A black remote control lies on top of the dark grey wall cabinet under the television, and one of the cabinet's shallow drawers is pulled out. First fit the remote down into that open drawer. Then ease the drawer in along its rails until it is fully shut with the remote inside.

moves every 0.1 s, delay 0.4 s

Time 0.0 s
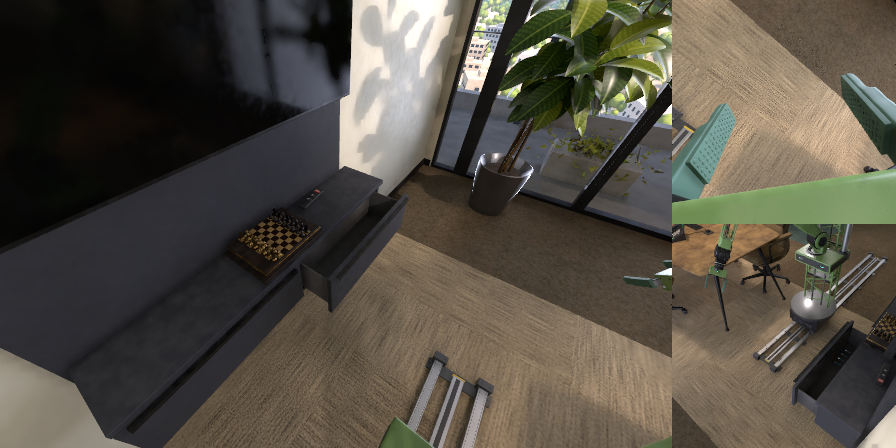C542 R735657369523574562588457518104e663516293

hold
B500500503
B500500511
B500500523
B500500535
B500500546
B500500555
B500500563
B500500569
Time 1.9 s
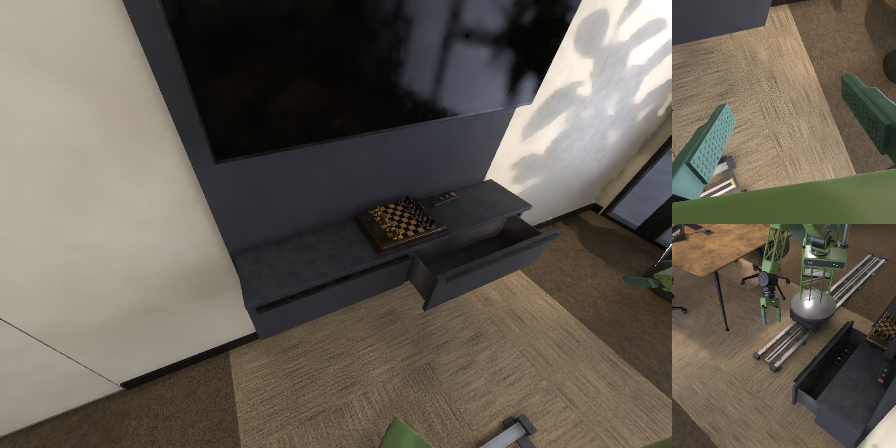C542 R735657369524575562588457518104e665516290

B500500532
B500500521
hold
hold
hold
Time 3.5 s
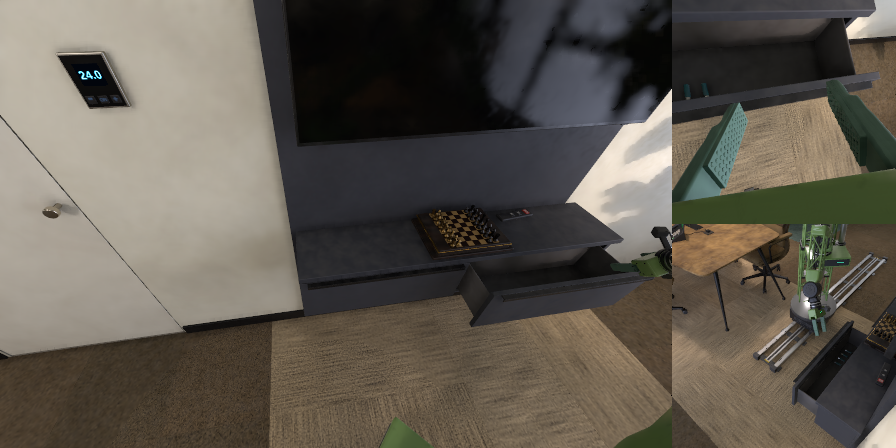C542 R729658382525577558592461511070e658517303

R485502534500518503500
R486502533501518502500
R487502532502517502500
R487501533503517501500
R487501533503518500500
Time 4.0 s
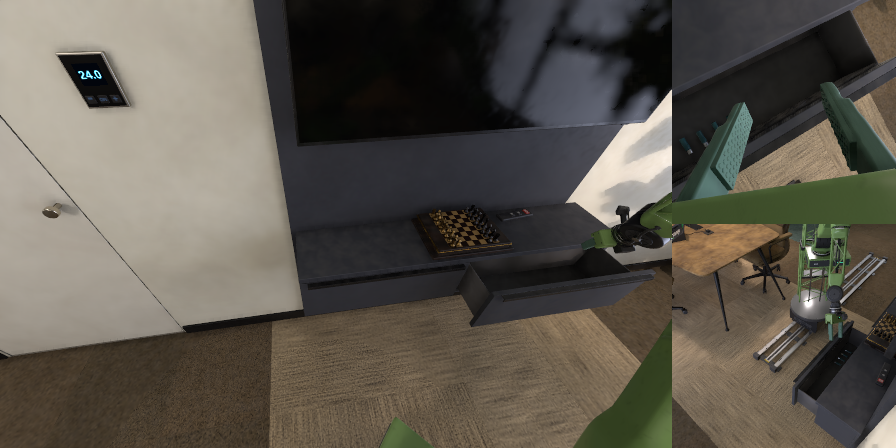C542 R721660401535581546594470482066e647520318

R487501534504518499500
R487502532505518499500
R487501532505517499500
R487500531506517498500
R488501531506517498500
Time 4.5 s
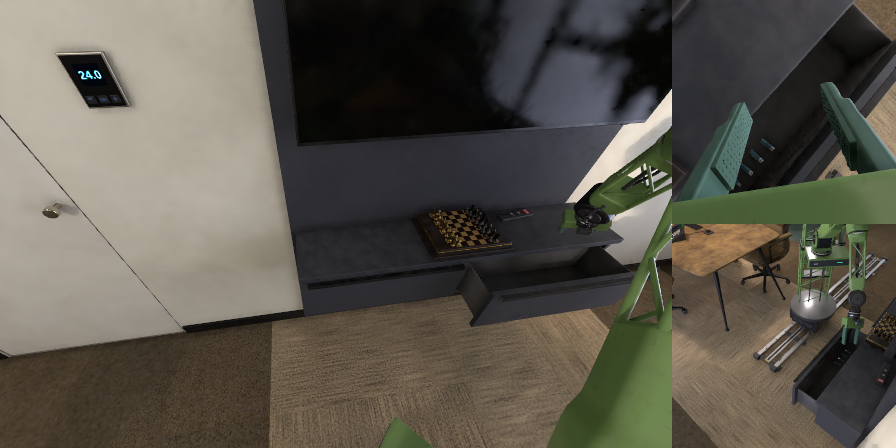C542 R714662418546581536583475451066e637526333

R488500530507517498500
R488502530508517498500
R488502529508516497500
R488502529509515497500
R489502528509515496500
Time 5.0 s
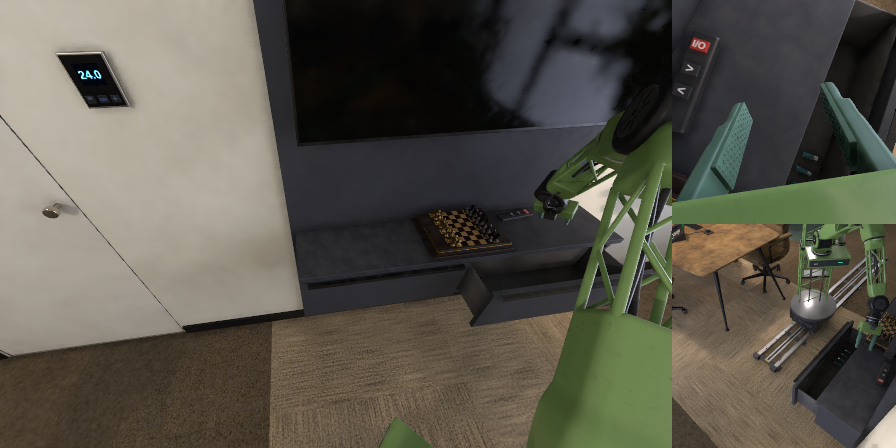C542 R707662435558577527562479425066e628534346

R489503530509514496500
R488506532509513497500
R491508529508509498500
R495510523505504498500
R498507512
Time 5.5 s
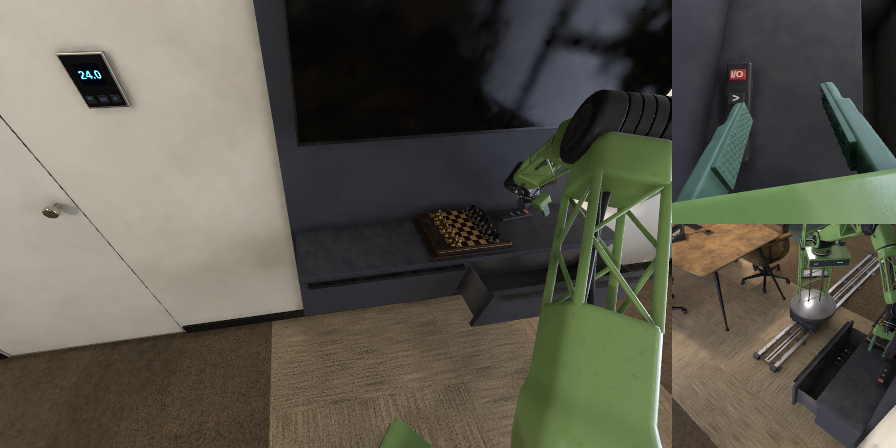C542 R701663451568570519536490407066e619545359

hold
hold
R500501500
hold
hold
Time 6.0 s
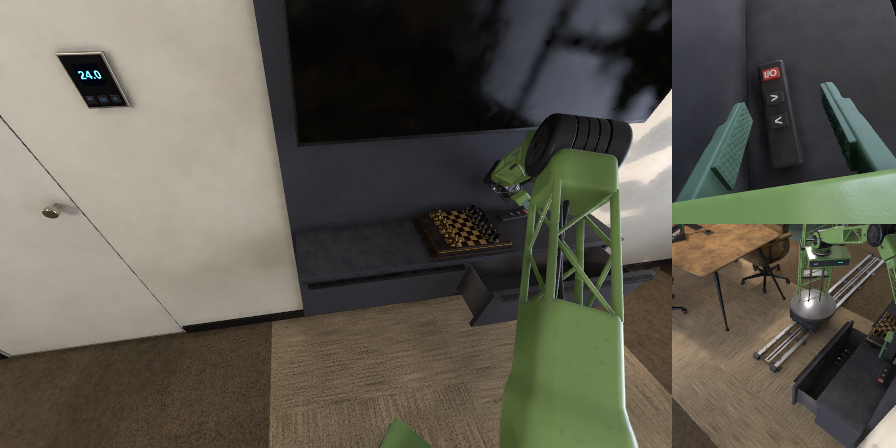C542 R697667464573566517523500403066e615556367

R503512506500498500496
R507525512500496500500
R510535514500495500500
R510532512501496500500
R509528508
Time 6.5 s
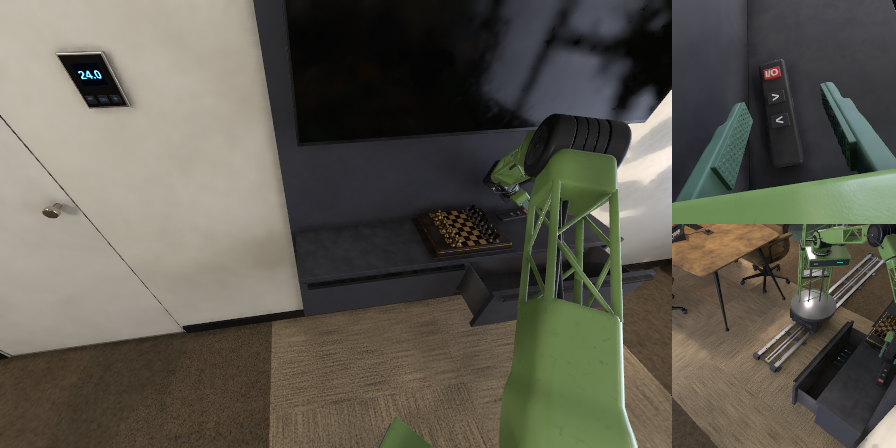C542 R697667464573566517523500403066e615556368

R508524505500499500500
R506517503
R505513502
R503507501
hold
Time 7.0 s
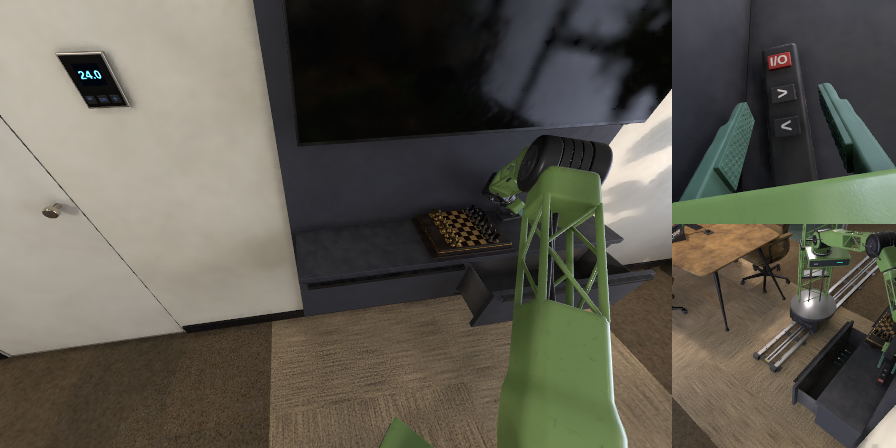C542 R702683470572566522529500404062e619570372

hold
R500500500500500500468
hold
hold
hold
